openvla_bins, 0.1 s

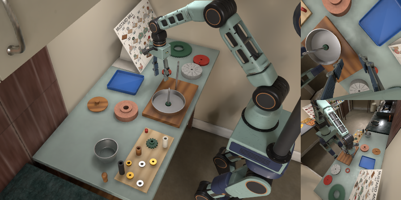R 56 -134 1467, 7 75 66, -68 -45 58, 60. Base. Camera 1070, 0 -70 -72

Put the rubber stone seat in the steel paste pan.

133 116 142 131 126 130 136 128 128 128
